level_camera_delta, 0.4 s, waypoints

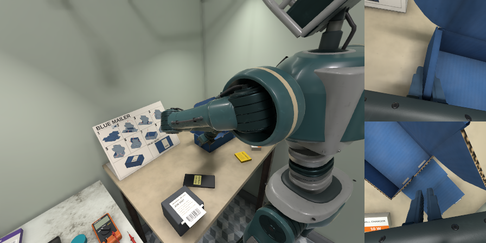R 258 501 965, -9 99 5, -8 -6 100, 8. L 60 592 820, -34 82 45, 79 0 61, 10. Base. Camera 615, -4 46 89, 100 10 0

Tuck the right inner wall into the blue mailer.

R522494522502560511499 L499516500502500502498 B500500500
